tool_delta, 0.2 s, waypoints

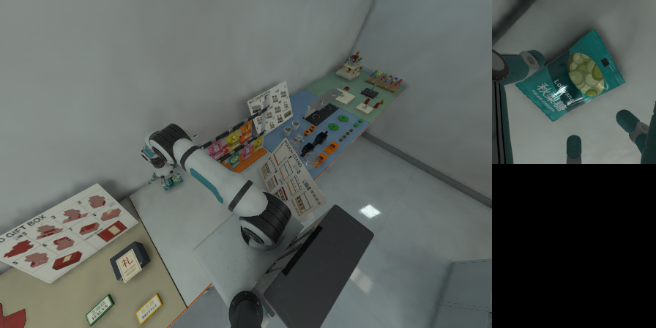R -475 897 519, 0 100 0, 63 0 -78, 97, tips 0 -57 146, 113 -37 129, 33 46 147, -33 46 146, -111 -36 131. Base. Camera 959, 0 82 57, 100 0 0

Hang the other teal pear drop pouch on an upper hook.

R499501504499499502501t500500500i500500500m500500500r500500500l497499497 B500500500
